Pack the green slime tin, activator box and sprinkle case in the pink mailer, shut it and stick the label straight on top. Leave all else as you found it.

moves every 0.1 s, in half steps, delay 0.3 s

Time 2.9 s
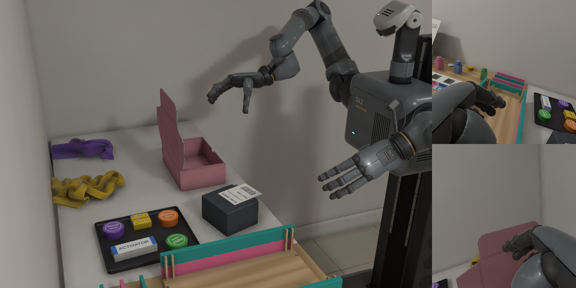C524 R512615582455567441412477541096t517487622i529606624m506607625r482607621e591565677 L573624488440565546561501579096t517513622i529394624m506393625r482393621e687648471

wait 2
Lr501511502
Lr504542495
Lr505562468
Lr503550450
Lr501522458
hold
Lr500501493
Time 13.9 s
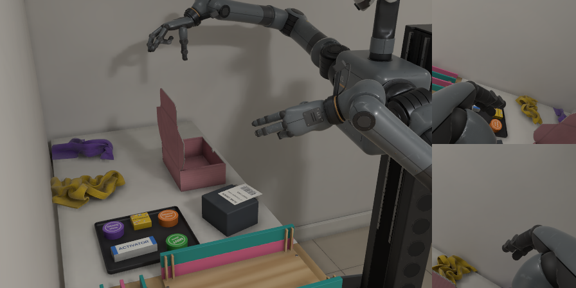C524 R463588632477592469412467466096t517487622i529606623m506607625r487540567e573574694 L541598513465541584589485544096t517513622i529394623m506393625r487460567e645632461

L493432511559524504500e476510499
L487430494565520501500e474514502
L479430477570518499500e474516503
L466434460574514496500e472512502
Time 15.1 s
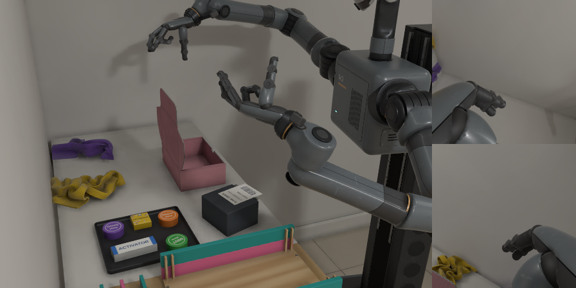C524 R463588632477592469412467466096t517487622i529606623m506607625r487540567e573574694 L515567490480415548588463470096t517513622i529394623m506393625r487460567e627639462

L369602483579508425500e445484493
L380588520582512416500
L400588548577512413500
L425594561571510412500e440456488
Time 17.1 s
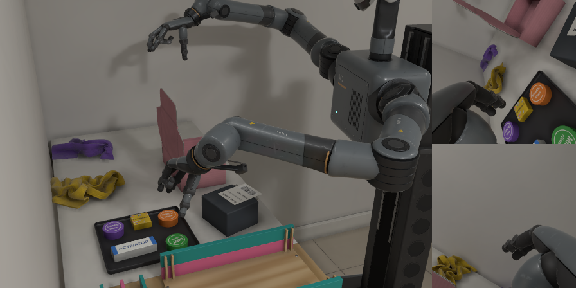C524 R463587632477592469412467466096t517487622i529606623m506607625r487540567e573574694 L477644495460591486544505410096t517513622i529394623m506393625r487460567e590603457

hold
L500500500
hold
hold
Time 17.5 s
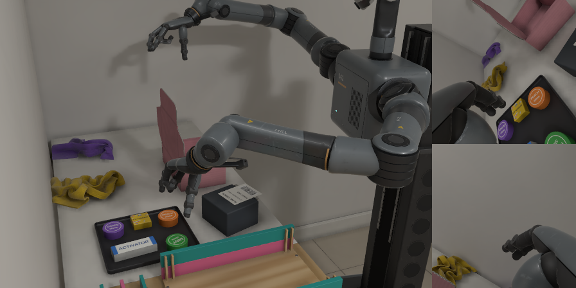C524 R463588632477592469412467466096t517487622i529606623m506607625r487540567e573574695 L478644494467594489549507413096t517513622i529394623m506393625r487460567e590601457

hold
L502520500t500498501i500502501m500502500
L502542502t500495501i500504501m500505500
L500564502t500496501i500504501m500505500
L500572502t500496501i499506500m500505500
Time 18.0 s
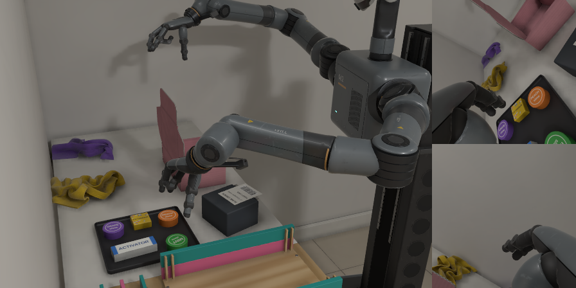C524 R463587632477592469412467466096t517487622i529606623m506607625r487540567e573574694 L478644494467594489549507413096t517513622i529394623m506393625r487460567e590601457

L502580502t500492501i499506500m500505500
L502578502i500505500m500505500
L500568502i499505500m500505500e493524507
L500556502t500497500i499505500m500505500e497514505
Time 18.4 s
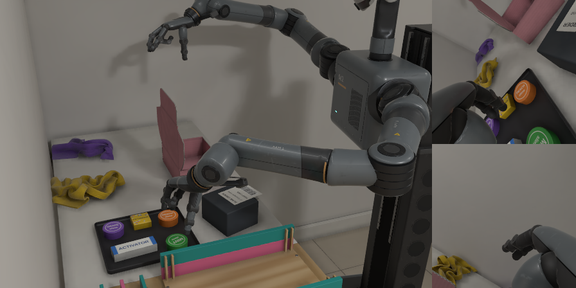C524 R463588632477592469412467466096t517487622i529606623m506607625r487540567e573574694 L478658494467594489549507413090t517507623i528401625m506399625r487460567e590606457

L500544500t500497500i500505500m500505500e497514505
L502532500t500497500i500505500m500505500
L502516500t500497500i500505500m500505500
Lt500501500i499505500m500505500
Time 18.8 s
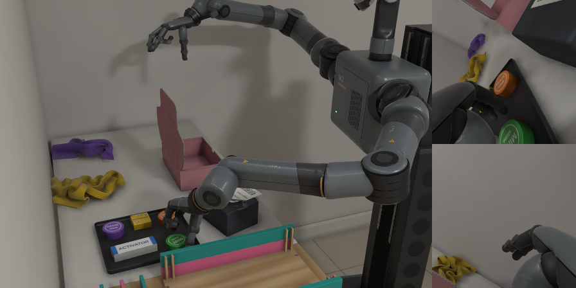C524 R463588632477592469412467466096t517487622i529606623m506607625r487540567e573574694 L478673495467594489549507413076t517500624i528408625m506406624r487460567e589611459

Li499505500m500505500
Li500505500m500505500
Li500505500m500505500
Lt500501500i500505500m500505500
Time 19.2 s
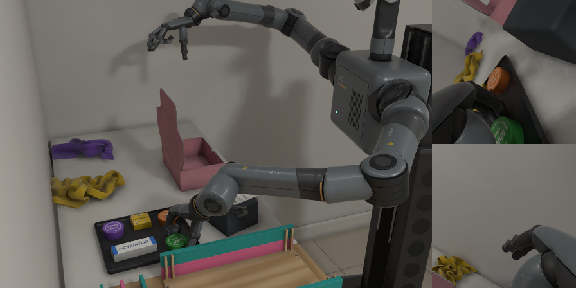C524 R463587632477592469412467466096t517487622i529606623m506607625r487540567e573574694 L478676495467594489549507413069t517500624i527415625m506413624r487460567e589613459

L500500500i500505500m500505500
Li500505500m500505500
Li500505500m500505500
Lt500501500i500505500m500505500
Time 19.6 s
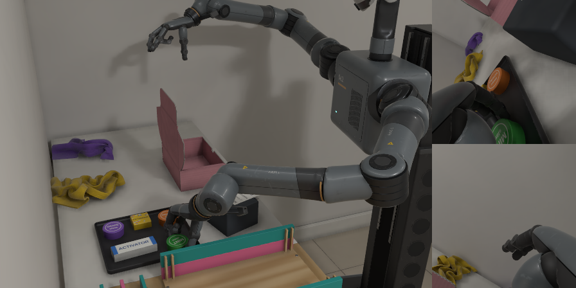C524 R463587632477592469412467466096t517487622i529606623m506607625r487540567e573574694 L478676495467594489549507413064t517501624i526421625m506419625r487460567e589613459

Li500505500m500505500
Li500505500m500505500
Li500505500m500505500
Li500505500m500505500
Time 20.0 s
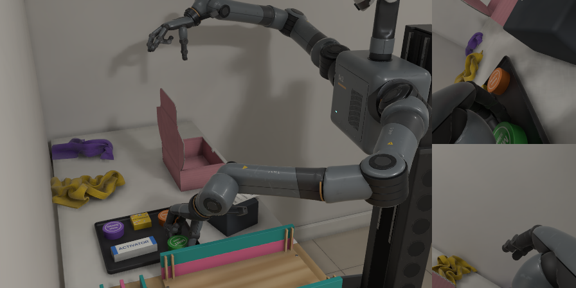C524 R463587632477592469412467466096t517487622i529606623m506607625r487540567e573574694 L478676495467594489549507413060t517502624i526427625m506425625r487460567e589613459

Li499505500m500501500
Li499506500
L500498498i500501500m500501500
L500476498t500496501i500503499m500504499r500500499
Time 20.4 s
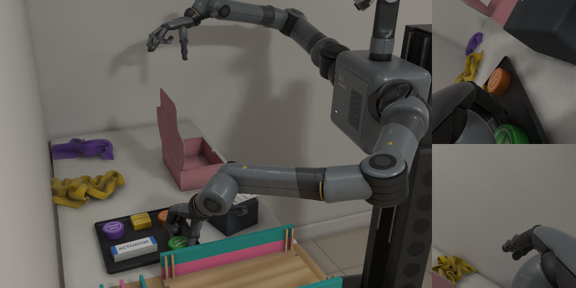C524 R463588632477592469412467466096t517487622i529606623m506607625r487540567e573574694 L478675495467594489549507413055t516502624i525432625m506429625r487460567e589613459

R500500498 L500450498t501491501i500504498m500505498r500500497
L502426500t501489501i500505498m500505498
L503416510t500491501r500500497
L510418531r500500497
R500500502 L521434552r500500497
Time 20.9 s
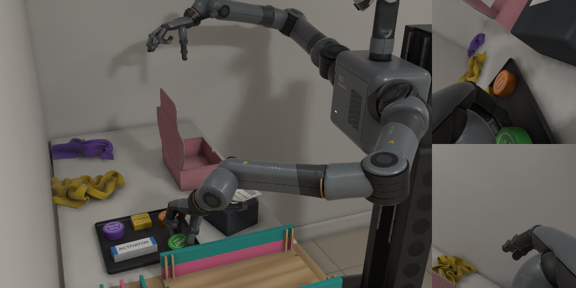C524 R463588632477592469412467466096t517487622i529606623m506607625r487540567e573574694 L478671495467594489549507413051t517500624i525434624m506432624r487460566e589611458

L532460574r500500497
L540488589r500500497
L539500598e498496500
L536502600r500499498e489506506
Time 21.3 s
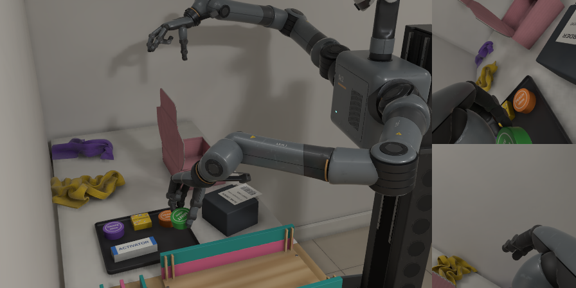C524 R463588632477592469412467466096t517487622i529606623m506607625r487540567e573574694 L481654501467594489549507413050t517499624i525434624m506432624r487460562e591605457

L532498601e479514511
L528498603e468524518
L522496604r500499499
L518496605
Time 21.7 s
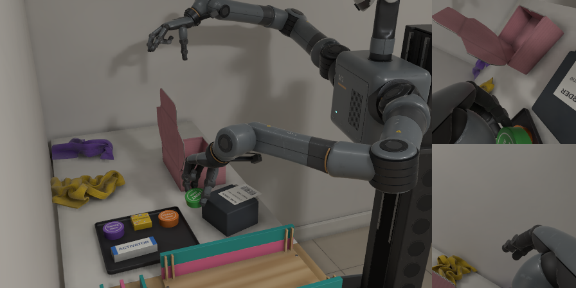C524 R463587632477592469412467466096t517487622i529606623m506607625r487540567e573574694 L490652524467594489549507413050t517499624i525434624m506432624r487459558e589605458

L512496605
L504498604
L490500604
L477502602
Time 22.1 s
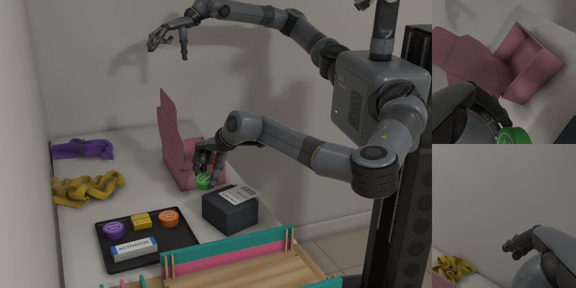C524 R463588632477592469412467466096t517487622i529606623m506607625r487540567e573574694 L494652543467594489549507413050t517499624i525434624m506432624r487458557e582610462

L465506598
L454508591e438506581
L447508586
L446510578
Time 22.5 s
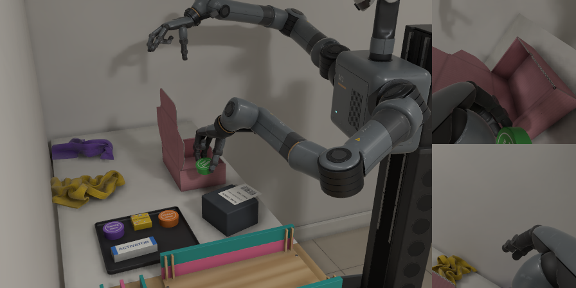C524 R463588632477592469412467466096t517487622i529606623m506607625r487540567e573574694 L493652566467594489549507413050t517499624i525434624m506432624r487458557e569616475

L454510563
L466504545
L481502521
hold
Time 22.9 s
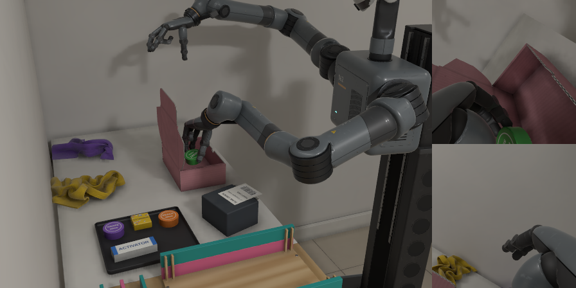C524 R463588632477592469412467466096t517487622i529606623m506607625r487540567e573574694 L482654585468594489549507413050t517499624i525434624m506432624r487458557e557617493

hold
hold
hold
hold
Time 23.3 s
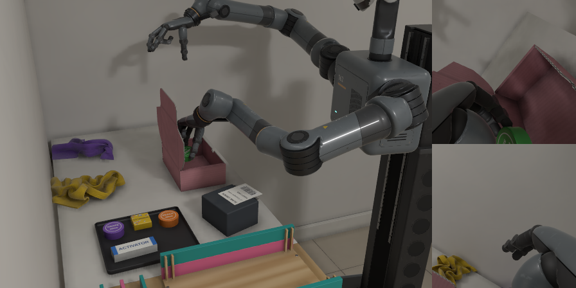C524 R463588632477592469412467466096t517487622i529606623m506607625r487540567e573574694 L477655591467594489549507413050t517499624i525434624m506432624r487458557e554617500

L497518506
L491540511
L493558509500502500500
L497562504
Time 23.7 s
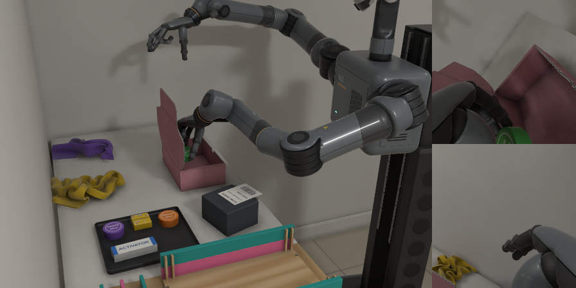C524 R463588632477592469412467466096t517487622i529606623m506607625r487540567e573574694 L477655591467594489549507413050t517499624i525434624m506432624r487458557e554617500

L500562500
L502554500
L502542500
L500530500
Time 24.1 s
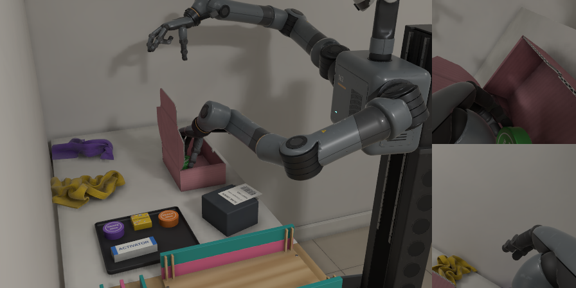C524 R463588632477592469412467466096t517487622i529606623m506607625r487540567e573574694 L476666593467594490548507413050t517499624i525434624m506432624r487458557e554622503

L500520498
hold
hold
Lt501495500i500502500m500503500
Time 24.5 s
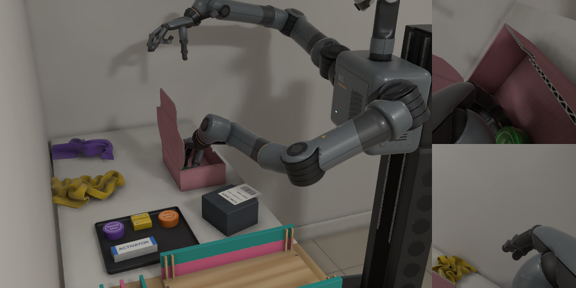C524 R463587632477592469412467466096t517487622i529606623m506607625r487540567e573574694 L476675593467594490548507413050t516499624i525434624m506432624r487458557e556627504

Lt500498500i500501500m500501500
Lt500501500i500499500m500499500
Lt500501501
Lt500502501i500498500m500498500
Lt501503500i500497500m500497500
Lt501505499i501493500m500494500r500501501
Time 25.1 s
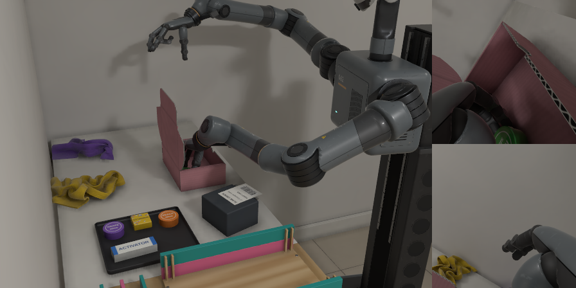C524 R463588632477592469412467466096t517487622i529606623m506607625r487540567e573574694 L476676593467594490548507413051t515500624i525434624m506431624r487458557e556627505

Lt502507498i501484500m500488500r500501505
Lt502509498i502477500m500484500r500501505
Lt502508498i502475499r500501506
Li502481499m500493500r500501505
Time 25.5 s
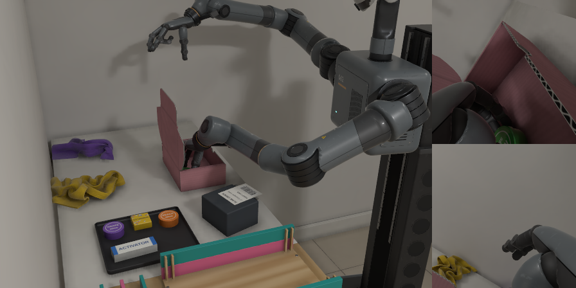C524 R463588632477592469412467466096t517487622i529606623m506607625r487540567e573574694 L476676593467594490548507413060t515504624i526429624m506426624r487459558e556627505

Lt500492501i500497500r500500504
L500496500t500490501i499506501
L500486500t500488501i499508501r500500501e496486497
L500474500
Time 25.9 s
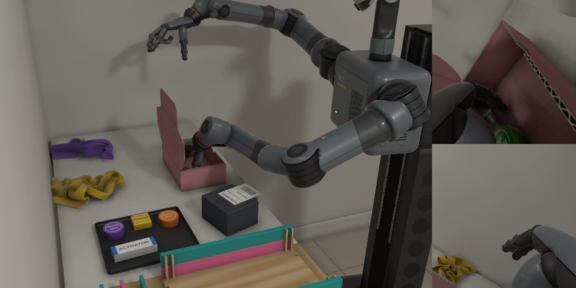C524 R463588632477592469412467466096t517487622i529606623m506607625r487540567e573574694 L476676593467594490548507413089t517512622i528402623m506411624r487460565e556627504

L500456500t500494500
L500440500i500503500m500501500
L502422498i500501500m500500501
L507416491
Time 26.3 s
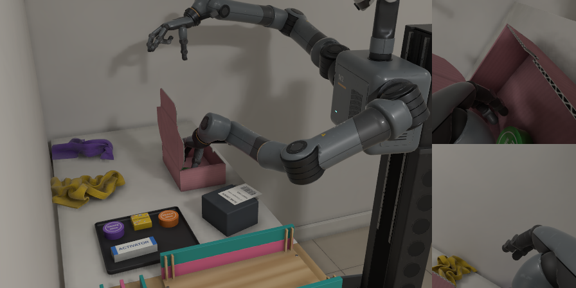C524 R463588632477592469412467466096t517487622i529606623m506607625r487540567e573574694 L476672593467594490548507413073t517499623i528410624m506411624r487460567e556625504

L526434466m500499500
L547460441
L558484421500502498500
L559496413
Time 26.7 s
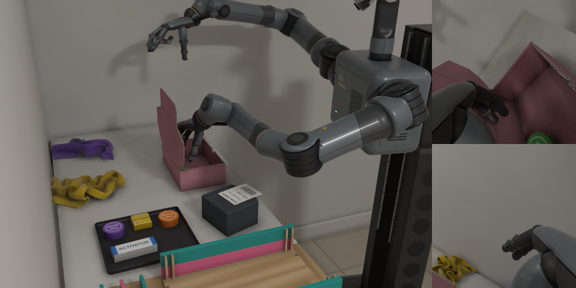C524 R463588632477592469412467466096t517487622i529606623m506607625r487540567e573574694 L477656591466594490548508413069t517496623i527411624m506411625r487460567e554619501

L550504408500504498500e557492414
L535502404e559480417
L523500400500502498500
L514498395500502498500
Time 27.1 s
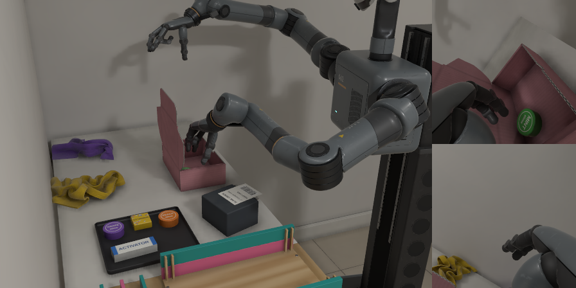C524 R463587632477592469412467466096t517487622i529606623m506607625r487540567e573574694 L489653574466594490547508412069t517496623i527411624m506410624r487460567e562618484

L504496395500504500500
L492498396
L476500400500502498500
L461498404
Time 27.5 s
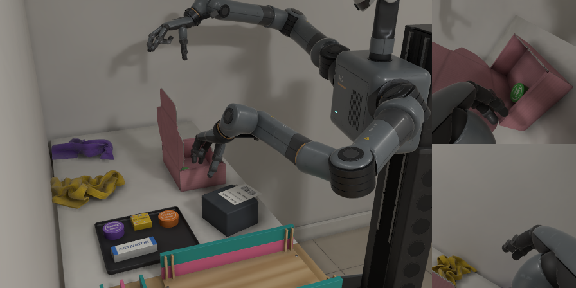C524 R463588632477592469412467466096t517487622i529606623m506607625r487540567e573574694 L493652553466594491545508411069t517496623i527411624m506410624r487460567e575613468

L446500412
L434500418500500500500
L431500425
L429500425
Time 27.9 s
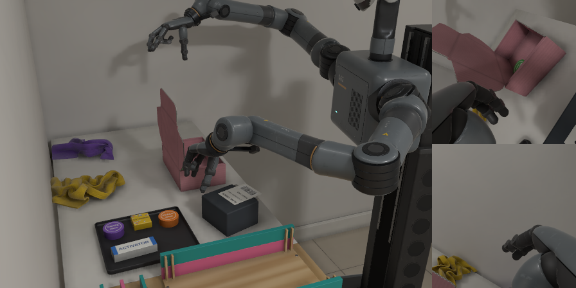C524 R463587632477592469412467466096t517487622i529606623m506607625r487540567e573574694 L487652532466594491543507410069t517496623i527411624m506410624r487460567e584607461

L428500427498502500500
L428500427
L427500425e454496536
L429502425
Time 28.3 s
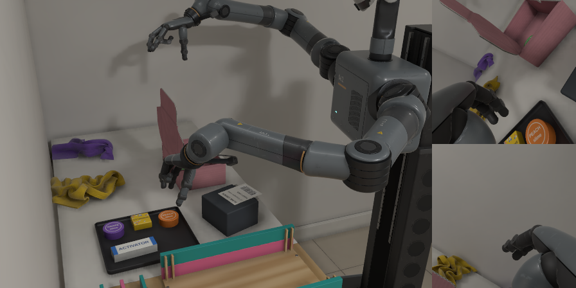C524 R463588632477592469412467466096t517487622i529606623m506607625r487540567e573574694 L472652515467594492543507410069t517496623i527411624m506410624r487460567e580607463

L442520429500500502500
L457538437
L475546449
L489542465
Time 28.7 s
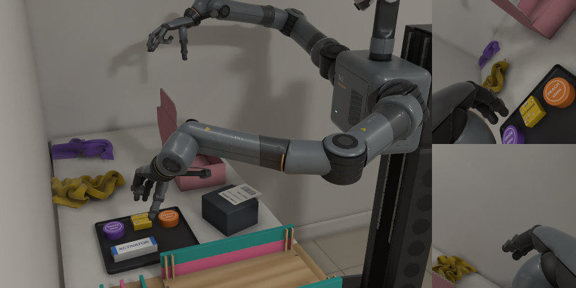C524 R463588632477592469412467466096t517487622i529606623m506607625r487540567e573574694 L455654498467594492542508410069t517496623i527411624m506410624r487460567e567608474

L498524482
hold
L500500500
hold
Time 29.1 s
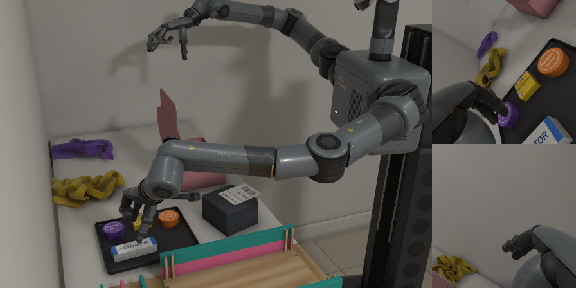C524 R463588632477592469412467466096t517487622i529606623m506607625r487540567e573574694 L452662490466594492542508410069t517496623i527411624m506410624r487460567e563611480

hold
hold
L500498498
hold
